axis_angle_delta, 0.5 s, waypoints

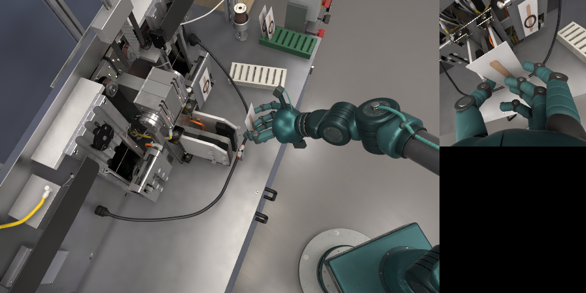R 554 265 201, 53 54 -65, 45 -83 -33, 21, tips 0 -42 144, 35 25 147, 12 -7 135, -12 1 142, -35 -17 119. Camera 227 425 1035, 35 -4 -94, -37 -92 -10

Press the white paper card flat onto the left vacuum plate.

position: -9.3 12.9 -0.7; rotation: 0.09 -0.05 -0.99 3.2; gripper: 2.0; thumb: 0.0 0.1 0.0; index: 0.0 -0.1 0.0; middle: 0.0 0.0 0.0; ring: 0.0 0.0 0.0; little: 0.0 0.0 0.1
